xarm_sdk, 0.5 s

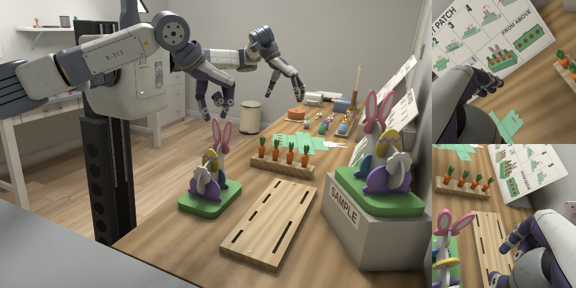R 505 -226 265, 1 6 -100, 59 81 6, 14, tips 15 26 124, 15 68 125, 7 43 74, -10 40 66, -21 39 60. L 536 230 229, 0 0 -100, -100 0 0, 96, tips 15 12 123, 21 -106 124, 4 -106 125, -13 -107 122, -28 -104 102. Camera 855 -882 471, -44 83 -36, 88 47 3
right.set_servo_cartesian([504.8, -225.6, 264.5, 176.8, -1.4, 143.9])
right.set_gripper_position(128)
right.move_thumb(14.8, 26.2, 124.4)
right.move_index(15.0, 67.7, 125.5)
right.move_middle(6.7, 43.5, 74.1)
right.move_ring(-9.8, 40.4, 65.7)
right.move_little(-21.1, 38.9, 59.8)
left.set_servo_cartesian([535.8, 229.7, 229.1, -180.0, -0.2, -90.0])
left.set_gripper_position(850)
left.move_thumb(15.1, 12.0, 123.1)
left.move_index(21.1, -105.7, 124.2)
left.move_middle(4.0, -106.2, 125.3)
left.move_ring(-12.5, -106.9, 121.6)
left.move_little(-28.1, -104.4, 102.2)

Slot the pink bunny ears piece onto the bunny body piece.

right.set_servo_cartesian([508.7, -255.2, 265.5, 177.3, -1.2, 137.4])
right.move_thumb(14.8, 26.2, 123.9)
right.move_index(14.9, 67.4, 125.5)
right.move_middle(6.6, 43.6, 74.3)
right.move_ring(-9.9, 40.4, 65.9)
right.move_little(-21.6, 39.0, 59.2)
left.set_servo_cartesian([535.7, 229.8, 229.3, -180.0, -0.2, -90.0])
